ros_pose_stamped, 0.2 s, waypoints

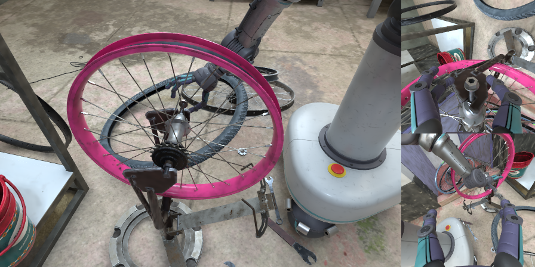R 301 -89 674, 18 87 -47, 93 -31 -22, 83, tips 0 -50 96, 8 49 97, -8 49 97. L 479 119 474, 69 24 -68, -72 12 -68, 54, tips 0 31 96, 8 -45 97, -8 -24 97. Camera 360 595 877, 11 -68 -73, -99 -15 -1
right_pose: {position: {x: 0.3009, y: -0.0888, z: 0.6742}, orientation: {x: -0.726, y: -0.456, z: -0.355, w: 0.373}}
right_gripper: {position: 0.0832}
right_thumb: {thumb_x: 0.0000, thumb_y: -0.0498, thumb_z: 0.0961}
right_index: {index_x: 0.0076, index_y: 0.0490, index_z: 0.0969}
right_middle: {middle_x: -0.0076, middle_y: 0.0490, middle_z: 0.0969}
left_pose: {position: {x: 0.4786, y: 0.1189, z: 0.4741}, orientation: {x: -0.642, y: 0.655, z: -0.169, w: 0.361}}
left_gripper: {position: 0.0539}
left_thumb: {thumb_x: 0.0000, thumb_y: 0.0311, thumb_z: 0.0961}
left_index: {index_x: 0.0076, index_y: -0.0446, index_z: 0.0966}
left_middle: {middle_x: -0.0076, middle_y: -0.0237, middle_z: 0.0969}

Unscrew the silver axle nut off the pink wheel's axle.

left_pose: {position: {x: 0.4760, y: 0.1206, z: 0.4744}, orientation: {x: -0.622, y: 0.692, z: -0.151, w: 0.333}}
left_gripper: {position: 0.0429}
left_thumb: {thumb_x: 0.0000, thumb_y: 0.0276, thumb_z: 0.0961}
left_index: {index_x: 0.0076, index_y: -0.0326, index_z: 0.0966}
left_middle: {middle_x: -0.0076, middle_y: -0.0213, middle_z: 0.0969}
